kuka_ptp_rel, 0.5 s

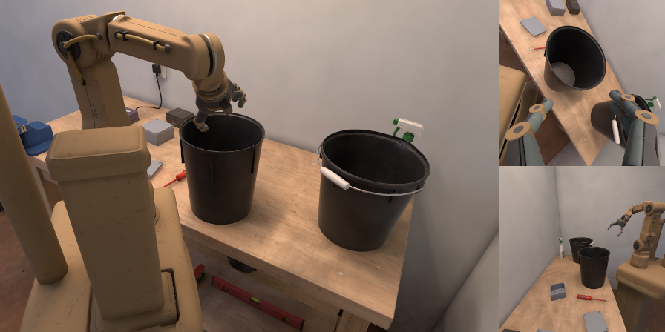R joints 129 -15 110 4 118 -101, 89 -209 404, 64 -29 -71, 19 -83 52, 76, tips 0 -47 122, 10 43 123, -10 43 123. Torso joints 568. Camera -542 -59 703, 79 -28 -55, -29 -95 6

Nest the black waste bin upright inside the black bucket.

PTP_REL {A1 -15.70, A2 1.09, A3 12.10, A4 9.20, A5 -24.82, A6 -14.53}
GRIP(42.9)
SET_thumb({thumb_x 0.0, thumb_y 12.2, thumb_z -0.3})
SET_index({index_x 0.0, index_y -15.8, index_z -0.4})
SET_middle({middle_x 0.0, middle_y -15.8, middle_z -0.4})
